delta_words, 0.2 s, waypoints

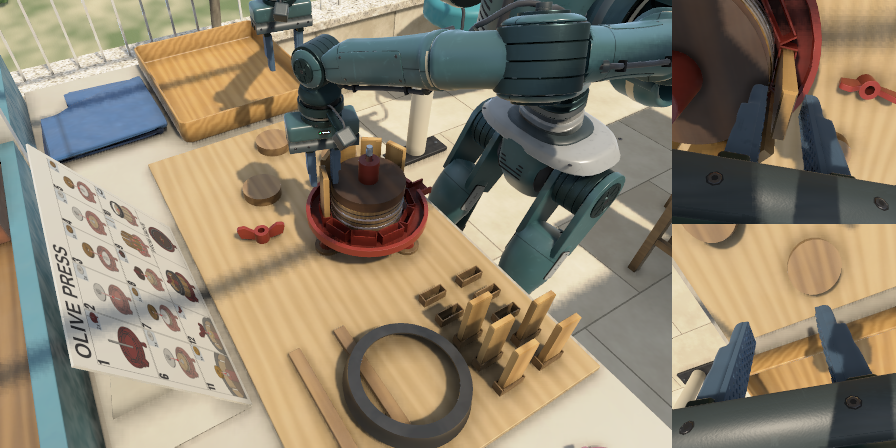R -109 472 929, 0 100 0, -94 0 -35, 47. L -27 533 635, 0 100 0, -98 0 -20, 26. Base. Camera 694, -1 71 70, 100 1 0

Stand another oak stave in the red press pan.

R right 0 tipaway 0 L right 0 tipaway 0 B499500500
